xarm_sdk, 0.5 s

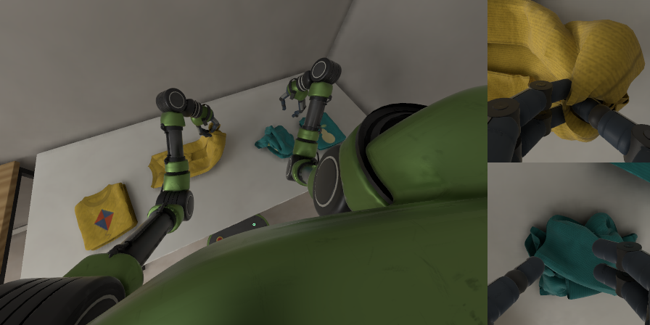R 514 -442 173, 0 1 -100, -86 -51 0, 40, tips 0 -29 145, 12 28 147, -12 28 147. L 557 -55 153, 0 -8 -100, 1 -100 8, 0, tips 0 11 145, 12 -4 147, -12 -3 146. Base. Camera 91 -26 764, 39 -17 -90, -39 -92 0
right.set_servo_cartesian([513.9, -442.4, 173.1, -179.9, 0.3, -59.3])
right.set_gripper_position(270)
right.move_thumb(0.0, -29.3, 145.2)
right.move_index(11.5, 27.7, 146.7)
right.move_middle(-11.5, 28.0, 146.6)
left.set_servo_cartesian([557.0, -55.2, 152.6, 175.2, 0.1, 0.8])
left.set_gripper_position(0)
left.move_thumb(0.0, 10.9, 144.5)
left.move_index(11.5, -4.1, 146.5)
left.move_middle(-11.5, -3.2, 146.1)
base.move(0.0, 0.0, 0.0)

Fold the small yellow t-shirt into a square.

right.set_servo_cartesian([513.9, -442.6, 173.0, -179.9, 0.3, -59.4])
right.move_thumb(0.0, -29.4, 145.2)
right.move_index(11.5, 28.3, 146.6)
right.move_middle(-11.5, 28.1, 146.5)
left.set_servo_cartesian([556.4, 7.3, 188.0, 171.4, 0.2, 0.9])
left.move_thumb(0.0, -14.5, 130.6)
left.move_index(11.5, 16.0, 135.5)
left.move_middle(-11.5, 15.2, 135.7)
base.move(0.1, 0.0, 0.0)
